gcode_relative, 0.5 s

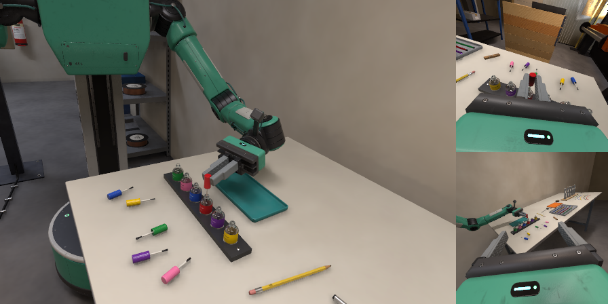R 492 -359 268, 60 80 -7, 80 -60 1, 110. L 748 119 98, 30 -92 -25, -95 -31 0, 14. Camera 1200 -126 411, -76 47 -44, 49 87 9

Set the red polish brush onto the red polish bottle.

T2 G91 G1 X0.1 Y-0.5 Z-11.4 A0.0 B0.0 C0.0 S0.0
